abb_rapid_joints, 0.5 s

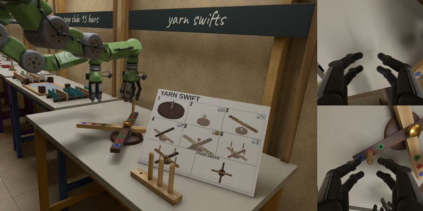R joints -29 38 26 30 142 115 -36, 588 87 153, 0 0 -100, -89 -45 0, 38, tips 18 -28 147, 18 25 147, -18 24 147, -18 -24 147. L joints 7 -22 61 67 130 135 -156, 454 246 125, 0 0 -100, -14 -99 0, 34, tips 18 25 147, 18 -25 146, -18 -25 147, -18 25 146. Torso joints 825. Base. Camera 43 -1011 470, 53 81 -27, 85 -53 7
T_ROB_R: MoveAbsJ [-29.2,38.0,26.4,30.0,141.8,115.3,-36.0], vmax, fine, tool0;
T_ROB_R: g_MoveTo 37.5;
T_ROB_R: Set_thumb [18.4,-28.2,146.6];
T_ROB_R: Set_index [18.4,25.3,146.9];
T_ROB_R: Set_middle [-18.4,23.5,146.9];
T_ROB_R: Set_ring [-18.4,-23.6,146.6];
T_ROB_L: MoveAbsJ [7.2,-21.8,60.8,67.2,129.5,135.0,-155.8], vmax, fine, tool0;
T_ROB_L: g_MoveTo 33.9;
T_ROB_L: Set_thumb [18.1,24.9,146.9];
T_ROB_L: Set_index [18.4,-25.0,146.4];
T_ROB_L: Set_middle [-18.4,-25.0,146.6];
T_ROB_L: Set_ring [-18.4,25.0,146.3];
Set_torso [825.5];
Set_base [0.0,0.0,0.0];

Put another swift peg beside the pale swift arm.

T_ROB_R: MoveAbsJ [-24.5,17.4,50.1,37.8,131.2,132.9,-51.4], vmax, fine, tool0;
T_ROB_R: g_MoveTo 37.1;
T_ROB_R: Set_thumb [18.4,-27.3,146.4];
T_ROB_R: Set_index [18.4,27.0,147.1];
T_ROB_R: Set_middle [-18.4,25.8,147.0];
T_ROB_R: Set_ring [-18.4,-25.7,146.6];
T_ROB_L: MoveAbsJ [7.3,-21.9,60.7,67.3,129.6,135.0,-155.9], vmax, fine, tool0;
T_ROB_L: g_MoveTo 33.8;
T_ROB_L: Set_index [18.4,-25.6,146.4];
T_ROB_L: Set_middle [-18.4,-24.9,146.7];
T_ROB_L: Set_ring [-18.4,25.6,146.1];
